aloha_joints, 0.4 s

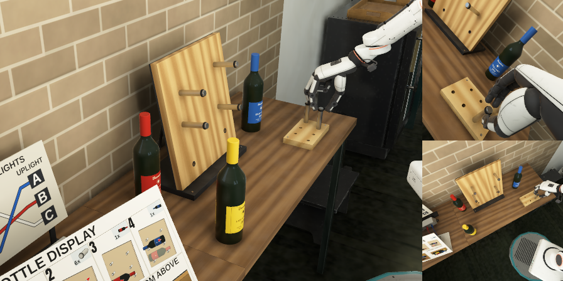R joints 73 18 113 -107 -48 89, 362 -477 116, 9 -2 -100, 97 -23 9, 27, tips 22 42 177, 33 90 178, 9 91 178, -14 57 94, -30 56 84. Torso joints 489. Base. Camera 930 1244 897, -8 -88 -47, -100 8 2
[1.267, 0.312, 1.974, -1.866, -0.846, 1.553, 0.20, 0.022, 0.042, 0.177, 0.033, 0.090, 0.178, 0.009, 0.091, 0.178, -0.014, 0.057, 0.094, -0.030, 0.056, 0.084, 0.489, 0.000, 0.000, 0.000]

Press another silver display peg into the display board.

[1.263, 0.356, 1.991, -1.807, -0.808, 1.458, 0.09, 0.021, 0.050, 0.177, 0.033, 0.081, 0.178, 0.009, 0.083, 0.178, -0.014, 0.057, 0.094, -0.030, 0.056, 0.084, 0.489, 0.000, 0.000, 0.000]
